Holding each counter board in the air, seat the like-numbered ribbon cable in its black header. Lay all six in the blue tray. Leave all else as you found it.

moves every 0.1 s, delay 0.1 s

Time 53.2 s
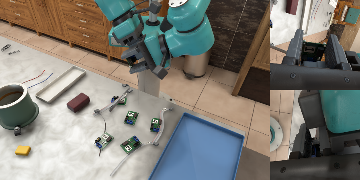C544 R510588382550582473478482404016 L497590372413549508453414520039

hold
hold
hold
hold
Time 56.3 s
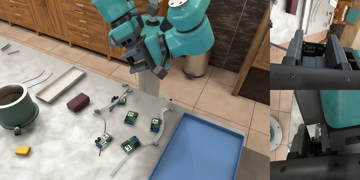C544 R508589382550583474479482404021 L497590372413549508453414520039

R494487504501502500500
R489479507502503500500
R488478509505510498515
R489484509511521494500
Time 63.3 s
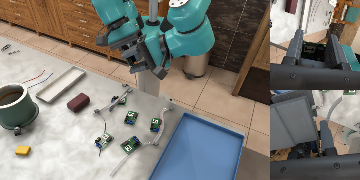C544 R503593383542585469414548516019 L497589372413549509454414520039

hold
R499500500
hold
hold
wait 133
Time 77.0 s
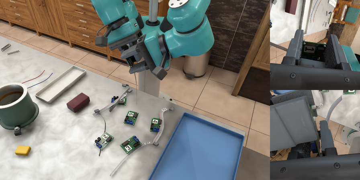C544 R503594382542585469414548516019 L497590372413549509454414520039

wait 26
R499500500501501501515
hold
hold
R500501500500501500500
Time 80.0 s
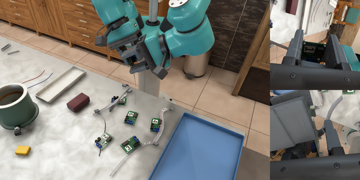C544 R503593382541586469414548517034 L497590372413549508453414520039

R499498501
R497492502500499500500
R491485505
R481477510499499500500
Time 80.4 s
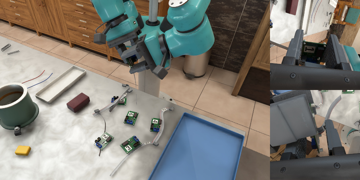C544 R501590384541586469414548517034 L497590372413549508453414520039

R470475513499499500500 L501500497497501499500
R459481514 L504500491491503498500
R458491511 L507501481481505496500
R467496507 L511503470470509494500
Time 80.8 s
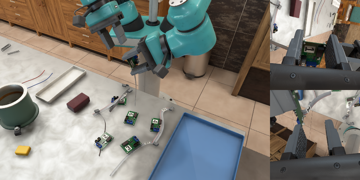C544 R485582389542585469414548515034 L499590367415553504452420535039

R478499504 L515505461462512491500
L518507456458515488500
R498500500 L518508454458517486500
L518509453458518484500
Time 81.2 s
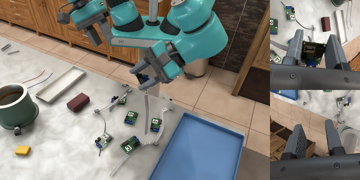C544 R480582390542585469414548516034 L506592349424564487456465583039

L518509454459519481500
L519509454461520479500
L518510454463521477500
L518511454464521475500
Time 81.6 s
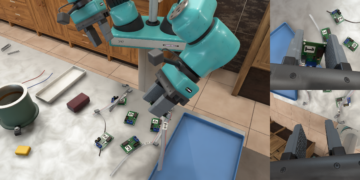C544 R480582390542585469414548516034 L515596328439573468486529595039

L518512457467521474500
L518515460471521474500
L515520467477517478500
L511528479485511484500
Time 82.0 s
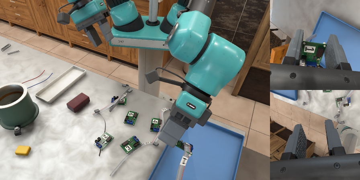C544 R480582390542585469414548516034 L522603311454575453530563571039

L510533492493506490500
L511538503501503493500
L515538512509501493500
L520536517515500491500
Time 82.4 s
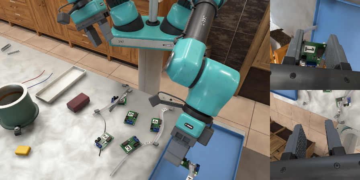C544 R480582390542585469414548516034 L527619312462581456543558569039

L525532519518500489500
L528531518520500488500
L528532516521500488500
L526531514520500488500
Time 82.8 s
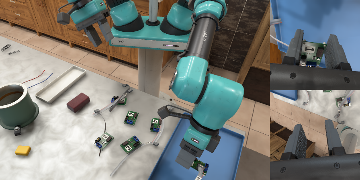C544 R480582390542585469414548516034 L539632319476595481550529581039

L522531512516500490500
L516528508511500493500
L511523505507500496500
L505517503503500498500
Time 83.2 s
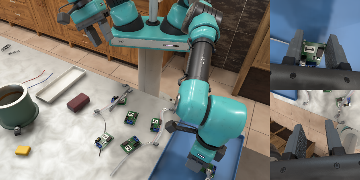C544 R480582390542585469414548516034 L546645323487599499552508585039

R503503500500499501494 L502511501
R508508499499496502500 L500507500
R518515497498493504500 L500503500500500500510
R528524495497490506500 L500501500500500500509
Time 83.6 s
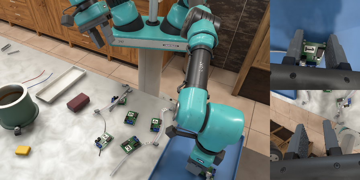C544 R484585389541586470411545510028 L547648323488599499552507585042

R536532494496486507500 L500499500
R540536494496484508500 L500494500
R541537494496484508500 L502487500
R542539493496483508500 L506478502
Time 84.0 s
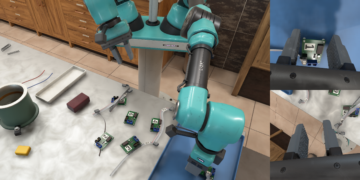C544 R501600387537589474407534486028 L547645323488599499552507585048

R541539493496483508500 L513472506
R540539494496484508500 L524469509
R540541493496483508500 L529474511
R539541493497483507500 L525483510
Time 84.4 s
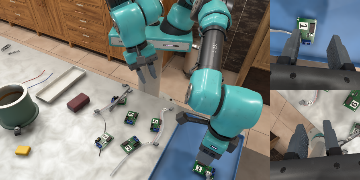C544 R519618384532592478411521460028 L557633327488599499552507585048

R537540493497484506500 L516492507
R535541493497485506500
R530537493498488505500
R522532494499493503500
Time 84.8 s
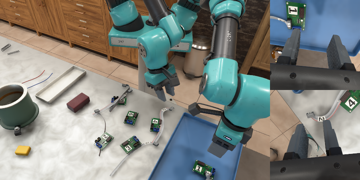C544 R533635380528594482420512441028 L561631329488599499552507585048

R515524496
R509514497
R504507499
R501503500
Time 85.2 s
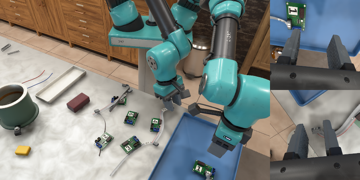C544 R538643379527594482421511439028 L561631329488599499552507585048

hold
hold
R501502498499499500497
R503505497
R504508497499499500500
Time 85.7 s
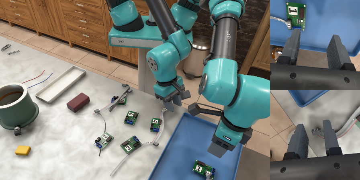C544 R538644379528594481422511438025 L561631329488599499552507585048

R504508497499499500500
R503507497
R502505498500500500482
R500503500
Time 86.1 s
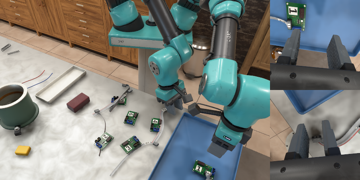C544 R540647377528594481423510438021 L561631329488599499552507585048

hold
R500500500
R500499500
R500496500
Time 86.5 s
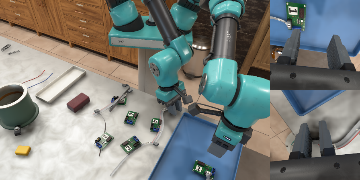C544 R540647377528594481422510438016 L561631329488599499552507585048

R499491500
R496479501
R492467503500499500500 L499499500500500500506
R483458506498497499500 L495494502500503500500
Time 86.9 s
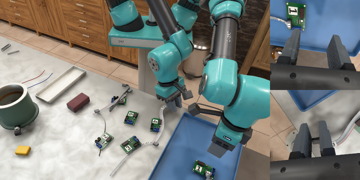C544 R538638378528594481423510437016 L560631329488599499552507585051

R474455509497495499500 L487488504499507499500
R464456512496492499500 L473483508498515499500
R459461514494490499500 L460483512497523498500
R454465515493489499500 L450489516497530498500
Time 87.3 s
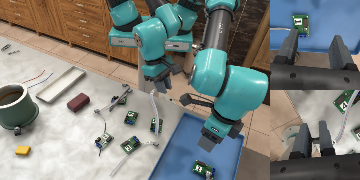C544 R523619383532592477431506428016 L549624332490599499570508571054

R452469516493489499500 L445496517497535497500
R450472517493489499500 L444502517497536497500
R449474518493489499500 L442505518498537498500
R448477518493489499500 L444508518498536498500
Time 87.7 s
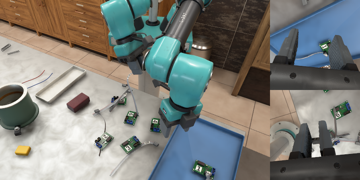C544 R502606391538588473444499417016 L524624340493600500597506523054

R447479518493489499500 L443511517498536497500
R446480518492489499500 L443515517499537497500
R447482518492489500500 L446518517499536498500
R444482518491490500500 L448521516499534498500
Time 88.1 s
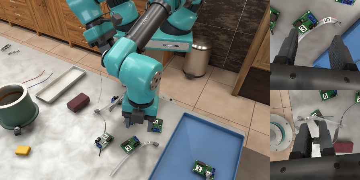C544 R478597399544584469458488410016 L499631348498600500595502468054

R447483518491490500500 L454523514499528498500
R448485518492490500500 L463525512500519499500
R452487517493491500500 L473523508500511500500
R463491512494493500500 L485518504
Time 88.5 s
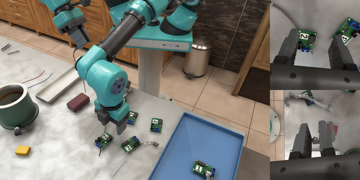C544 R455591407549580465471477407016 L483641353500600500580500440054

R477494507496496500500 L493510502
R489498504 L498505500500500500500
R497500501500499500500
hold
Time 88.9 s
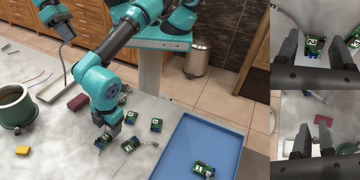C544 R449589409551578464475473407016 L481644353500600500579500439054

hold
hold
hold
hold
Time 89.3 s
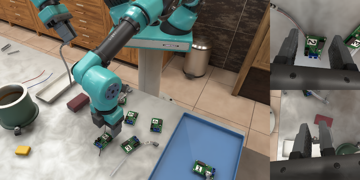C544 R449589409551578464475473407016 L481644353500600500579500439054

hold
hold
hold
hold
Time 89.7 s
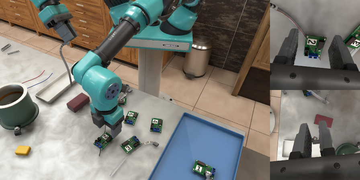C544 R449589409551578464475473407016 L481644353500600500579500439054

hold
hold
hold
hold
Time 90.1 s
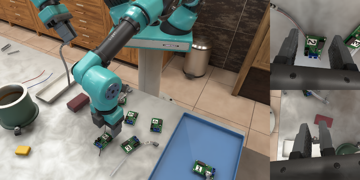C544 R449589409551578464475473407016 L481644353500600500579500439054

hold
hold
hold
hold
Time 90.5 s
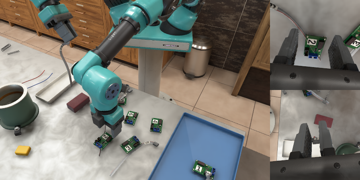C544 R449589409551578464475473407016 L481644353500600500579500439054

hold
hold
hold
hold
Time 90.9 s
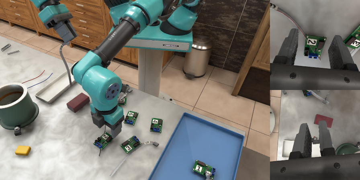C544 R449589409551578464475473407016 L481644353500600500579500439054

L500501500500500500496
L500503498
L501506496500499500500
L500510496
L500513497
